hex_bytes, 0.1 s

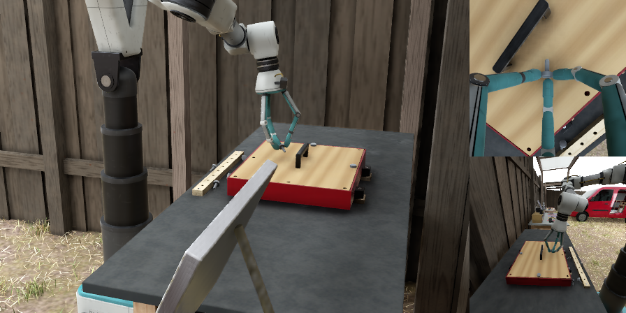R 124 423 1477, 16 98 -10, -97 18 14, 10, tips 0 -17 199, 13 7 199, -3 2 198. Base. Camera 521, 0 30 96, 100 0 0

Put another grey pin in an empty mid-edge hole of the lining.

91679F7C477165190DFFF800800800800800800800800800800800800
